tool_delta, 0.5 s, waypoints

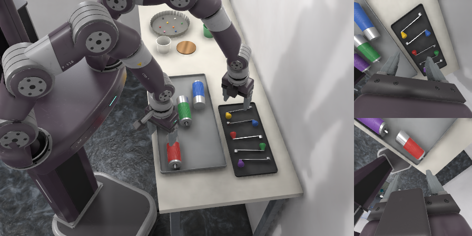R -45 906 641, -1 100 0, 82 0 -57, 68. L 210 919 797, 11 99 8, 82 -5 -57, 68. Base. Camera 1092, 0 79 62, 100 0 0

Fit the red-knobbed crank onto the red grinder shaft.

R519508560500500446500 L489559554493503567500 B500500500
